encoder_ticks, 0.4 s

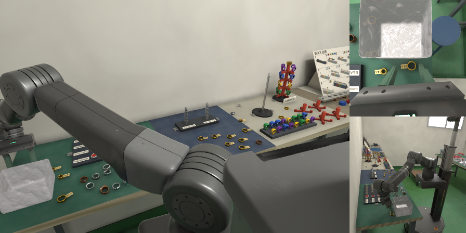R joints -48 79 24 12 94 36, 534 500 847, -35 -7 -93, -19 98 0, 58. Torso joints 485. Base. Camera -197 123 1358, 85 -24 -47, -28 -96 -3
1504,2943,2320,2189,3117,2460,58,485,0,0,2048

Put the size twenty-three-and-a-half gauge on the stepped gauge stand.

1502,2967,2316,2191,3104,2458,58,485,0,0,2048
